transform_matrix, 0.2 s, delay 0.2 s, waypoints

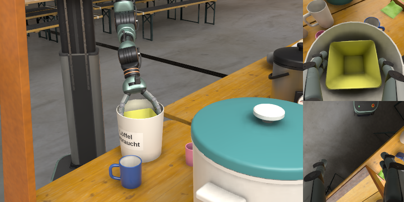R 657 -237 430, 0 0 -100, 0 100 0, 126, tips 0 -75 146, 12 74 147, -12 74 147. L 638 311 157, 57 16 -81, 20 -98 -5, 125, tips 0 71 146, 12 -71 146, -12 -72 146. Camera 1894 291 771, -91 5 -40, 6 100 -1
right matrix: -1.000 0.000 -0.002 0.657 0.000 1.000 0.000 -0.237 0.002 0.000 -1.000 0.430; gripper: 0.126; thumb: 0.000 -0.075 0.146; index: 0.012 0.074 0.147; middle: -0.012 0.074 0.147
left matrix: 0.796 0.198 0.571 0.638 0.129 -0.979 0.158 0.311 0.591 -0.052 -0.805 0.157; gripper: 0.125; thumb: 0.000 0.071 0.146; index: 0.012 -0.071 0.146; middle: -0.012 -0.072 0.146

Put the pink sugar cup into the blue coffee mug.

right matrix: -1.000 0.000 -0.001 0.657 0.000 1.000 0.000 -0.238 0.001 0.000 -1.000 0.430
left matrix: 0.796 0.197 0.572 0.638 0.129 -0.979 0.158 0.310 0.591 -0.052 -0.805 0.162; thumb: 0.000 0.071 0.145; middle: -0.012 -0.071 0.145
